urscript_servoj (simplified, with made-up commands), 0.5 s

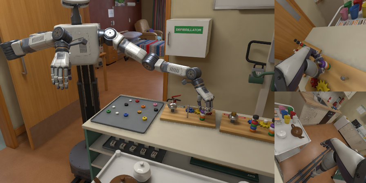R joints 88 13 -76 86 -128 90 -112, 625 20 328, 0 0 -100, 100 0 0, 96, tips 15 -12 123, 21 106 124, 4 106 125, -13 107 122, -28 104 102. L joints 39 51 1 36 44 -53 -14, 561 737 84, 0 0 -100, -88 -48 0, 21, tips 14 -29 124, 24 -66 125, 6 -64 125, -11 -43 56, -22 -42 50. Torso joints 794. Base. Camera 1531 250 640, -92 10 -39, 12 99 -2
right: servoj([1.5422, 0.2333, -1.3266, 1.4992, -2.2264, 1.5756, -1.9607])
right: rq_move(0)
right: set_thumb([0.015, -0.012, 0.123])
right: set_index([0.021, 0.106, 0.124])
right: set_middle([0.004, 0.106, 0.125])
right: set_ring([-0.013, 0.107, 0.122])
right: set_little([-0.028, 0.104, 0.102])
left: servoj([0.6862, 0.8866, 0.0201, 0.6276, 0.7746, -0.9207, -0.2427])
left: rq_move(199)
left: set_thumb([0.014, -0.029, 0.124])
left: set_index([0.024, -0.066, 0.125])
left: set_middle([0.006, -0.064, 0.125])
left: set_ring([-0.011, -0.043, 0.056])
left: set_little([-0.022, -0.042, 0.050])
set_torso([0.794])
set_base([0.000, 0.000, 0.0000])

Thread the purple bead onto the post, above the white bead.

right: servoj([1.5422, 0.2339, -1.3263, 1.5002, -2.2262, 1.5760, -1.9604])
left: servoj([0.6818, 0.8878, 0.0211, 0.6337, 0.7747, -0.9234, -0.2393])
left: rq_move(149)
left: set_thumb([0.015, -0.019, 0.124])
left: set_index([0.024, -0.075, 0.125])
left: set_middle([0.006, -0.075, 0.125])
left: set_ring([-0.011, -0.042, 0.059])
left: set_little([-0.021, -0.040, 0.053])
set_base([0.000, 0.000, 0.0001])
